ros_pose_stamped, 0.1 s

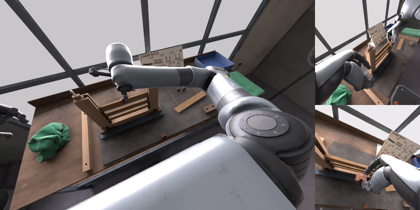R 474 -26 345, -28 18 -94, 90 -30 -33, 6, tips 17 31 123, 25 63 124, 6 45 63, -14 43 56. L 410 319 442, -30 -36 -88, -87 48 10, 18, tips 17 -22 124, 26 -71 125, 6 -44 75, -13 -40 67. Base. Head -24 55. Camera 116 -30 741, 52 -23 -82, -41 -91 0
right_pose: {position: {x: 0.4739, y: -0.0257, z: 0.3450}, orientation: {x: -0.803, y: -0.572, z: 0.065, w: 0.157}}
right_gripper: {position: 0.0063}
right_thumb: {thumb_x: 0.0168, thumb_y: 0.0309, thumb_z: 0.1232}
right_index: {index_x: 0.0249, index_y: 0.0625, index_z: 0.1242}
right_middle: {middle_x: 0.0056, middle_y: 0.0450, middle_z: 0.0631}
right_ring: {ring_x: -0.0136, ring_y: 0.0432, ring_z: 0.0561}
left_pose: {position: {x: 0.4104, y: 0.3189, z: 0.4424}, orientation: {x: 0.501, y: -0.830, z: 0.078, w: 0.230}}
left_gripper: {position: 0.0183}
left_thumb: {thumb_x: 0.0167, thumb_y: -0.0224, thumb_z: 0.1239}
left_index: {index_x: 0.0257, index_y: -0.0706, index_z: 0.1252}
left_middle: {middle_x: 0.0056, middle_y: -0.0438, middle_z: 0.0748}
left_ring: {ring_x: -0.0131, ring_y: -0.0402, ring_z: 0.0666}
base: {forward: 0.0000, left: 0.0000, turn_left: 0.000}
head: {pan: -0.418, tilt: 0.960}

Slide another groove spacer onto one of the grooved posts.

right_pose: {position: {x: 0.4938, y: 0.0239, z: 0.3679}, orientation: {x: -0.802, y: -0.572, z: 0.060, w: 0.162}}
right_gripper: {position: 0.0000}
right_thumb: {thumb_x: 0.0206, thumb_y: 0.0490, thumb_z: 0.1178}
right_index: {index_x: 0.0239, index_y: 0.0448, index_z: 0.1175}
right_ring: {ring_x: -0.0135, ring_y: 0.0432, ring_z: 0.0560}
left_pose: {position: {x: 0.4102, y: 0.3193, z: 0.4426}, orientation: {x: 0.501, y: -0.830, z: 0.079, w: 0.231}}
left_gripper: {position: 0.0188}
left_thumb: {thumb_x: 0.0169, thumb_y: -0.0220, thumb_z: 0.1239}
left_index: {index_x: 0.0259, index_y: -0.0706, index_z: 0.1252}
left_middle: {middle_x: 0.0056, middle_y: -0.0438, middle_z: 0.0749}
left_ring: {ring_x: -0.0132, ring_y: -0.0402, ring_z: 0.0665}
base: {forward: 0.0000, left: 0.0000, turn_left: 0.001}
